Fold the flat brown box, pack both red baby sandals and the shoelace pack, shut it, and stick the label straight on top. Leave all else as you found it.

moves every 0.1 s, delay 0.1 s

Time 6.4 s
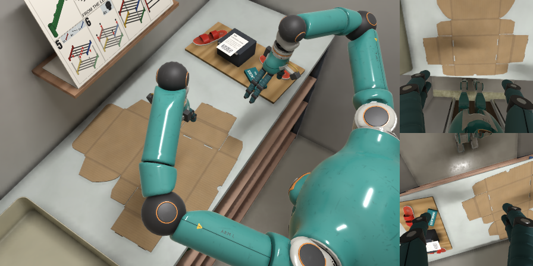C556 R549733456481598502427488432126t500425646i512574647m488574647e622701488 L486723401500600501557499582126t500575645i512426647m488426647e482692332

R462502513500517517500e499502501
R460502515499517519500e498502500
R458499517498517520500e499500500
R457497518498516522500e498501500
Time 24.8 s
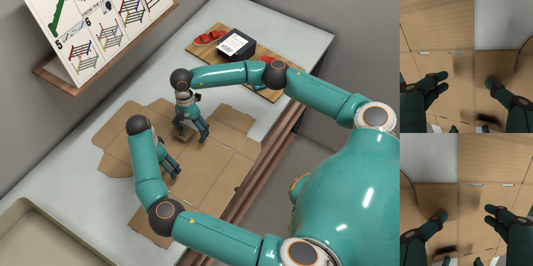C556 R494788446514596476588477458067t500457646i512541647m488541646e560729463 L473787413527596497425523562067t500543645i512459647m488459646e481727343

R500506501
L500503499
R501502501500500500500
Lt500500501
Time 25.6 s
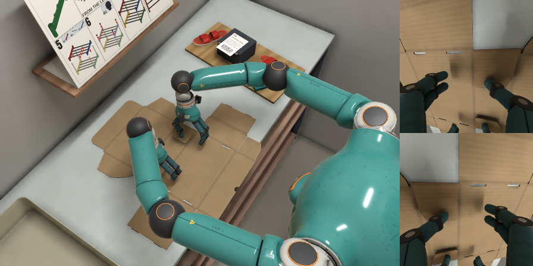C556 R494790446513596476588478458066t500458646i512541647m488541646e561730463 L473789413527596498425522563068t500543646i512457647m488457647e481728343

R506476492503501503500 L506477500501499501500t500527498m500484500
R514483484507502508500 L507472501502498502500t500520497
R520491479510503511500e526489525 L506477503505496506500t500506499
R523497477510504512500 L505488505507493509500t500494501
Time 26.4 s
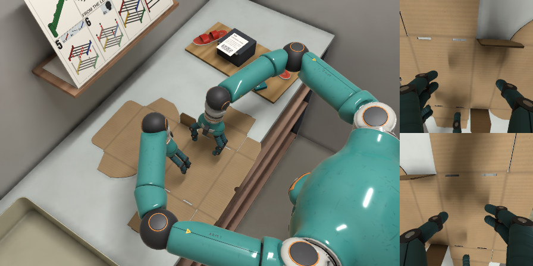C556 R507781431484599500585514450067t500458646i512541647m488541646e575722476 L478778416511598513416502555106t500563645i512440647m488440647e477721334

R525501475510504512500 L502518503
R526502475509503511500 L502518503500500500500
R529503473507502507500 L501513502
R533506471504502504500 L501507501
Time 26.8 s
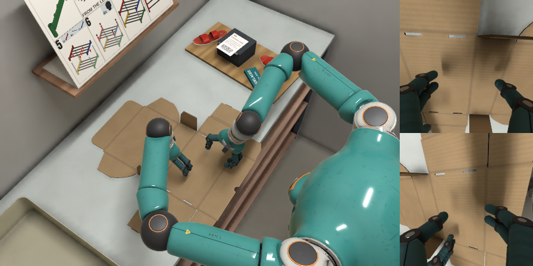C556 R518781421467593516578536449067t500458646i512541647m488541646e575722476 L478785417510598514416500554105t500562645i512440647m488440647e477724334

R534507471e485506488 L500504500
R533507474
R525505480 L500500500
R516504487
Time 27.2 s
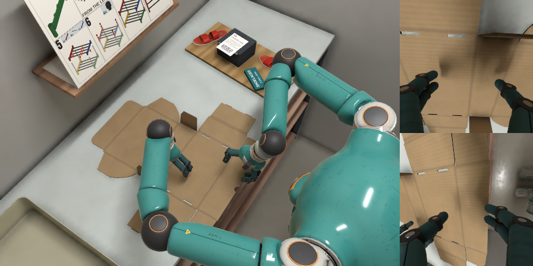C556 R532784409465592518577539449067t500458646i512541647m488541646e569724472 L478786417510598514416500554105t500562645i512440647m488440647e477725334

R507502494
hold
hold
hold
R500504500 L500502500
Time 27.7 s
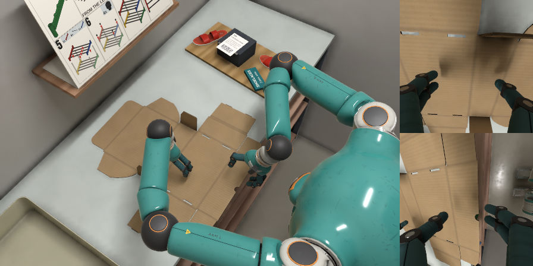C556 R535784407465592518577539449067t500458646i512541647m488541646e567726470 L479786417510598514416500554105t500562645i512440647m488440647e477725334

R500510500 L500505500
R499518501 L500509499
R498523501500499500500 L500512499
R497523501 L501514499500499500500
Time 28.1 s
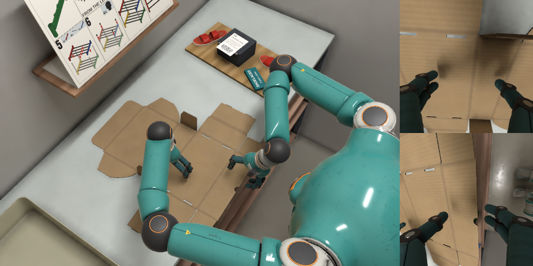C556 R535790407465592518577539449067t500458646i512541647m488541646e567729470 L478789417510598514416500554105t500562645i512440647m488440647e477726334

R496519502e502508500 L501514499
R494510504 L500512499
R493503505 L499510499
R494501504 L500511499
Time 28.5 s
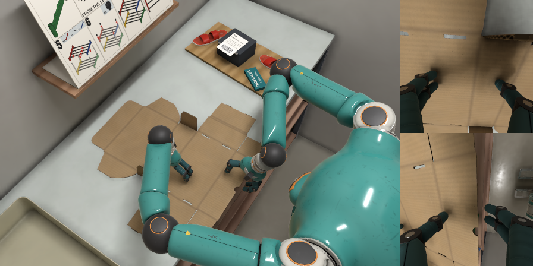C556 R533796408465592518577539450067t500458646i512541647m488541646e568733470 L479793417510598515415501553106t500562645i512439646m488440647e478728334

R496500502 L501511499
L501511499
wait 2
Li500502502
R499500501 Lt500500501
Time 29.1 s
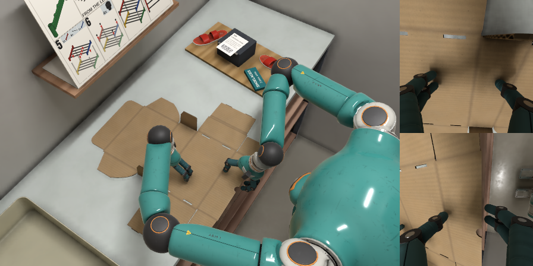C556 R531796409465592518577539450067t500458646i512541647m488541646e569733470 L478793417510598514415501553106t500562645i512438646m488440647e478729334

R498500502
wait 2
L500512499
Li500502502
hold
R497499502 Li500503502
R496498503
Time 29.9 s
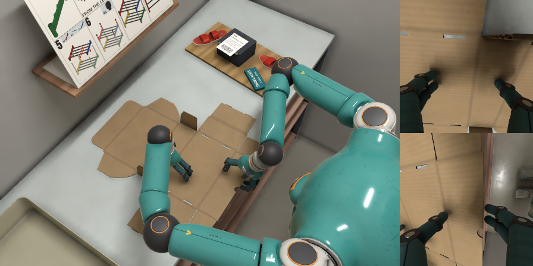C556 R531796409465592518577539450067t500458646i512541647m488541646e569733471 L478793417510598514415501553105t500561646i512438647m488440647e478729335

R496493502
R498488502499500501500 Lt500501499
R498484502 Li500504501
R496481503499500501500m500499500
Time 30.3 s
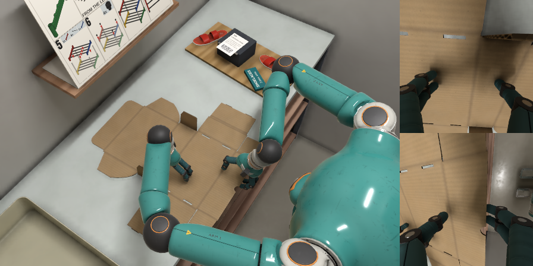C556 R530793410465592517577539449067t500458646i512541647m488542647e570731471 L478793417510598514415501553105t500561646i512438647m488440647e478729335

R493479505498500501500m500498500 Lt500501500
R491479507498500501500
R488481508498500501500m500495500e507483507
R485483510498500501500i500496500m500494500 Li500504502
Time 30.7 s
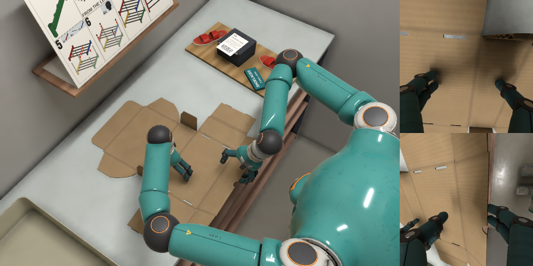C556 R528785411463592515576539449070t500458646i512544647m488545647e572726474 L479793417511598514415502553106t500562645i512439646m488440647e478729335

R483485512497500502500m500493499
R481488513i500495499m500492499
R479491514498500501500i500494499m500491499
R478493514498501502500m500491500
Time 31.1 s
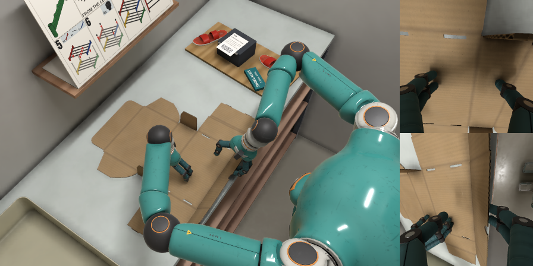C556 R522779415462592512576539448070t500458646i512544647m488545646e575721476 L479793417511598514415502553106t500562645i512439646m488440647e478729335

R478496515i500494500m500491500 Li500504502
R478499515499500501500 Lt500500501
R478503514m500493500
R479506513
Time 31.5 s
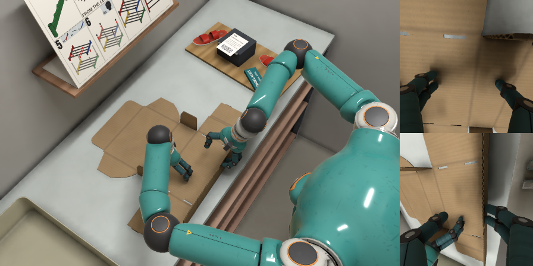C556 R514776420461591510575538446065t500458646i512540646m488540646e577720478 L479793417511598514415502553106t500562645i512439647m488440647e478729335

R481508512e498502499 Li500505501
R484510511i500497501m500496500e498502499
R486510509m500497500
R488510508m500499500 L500512499
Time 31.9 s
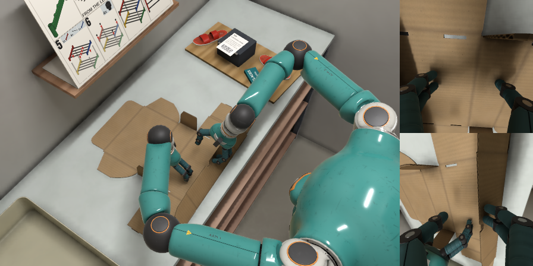C556 R507779425461592509575538446064t500457646i512540646m488538646e577721477 L479793417510598514415501553106t500562646i512439646m488440647e478729335

R491509506
R493507504m500504500
R495507504m500504500
Ri500493500m500505500 Lt500499500i500504502
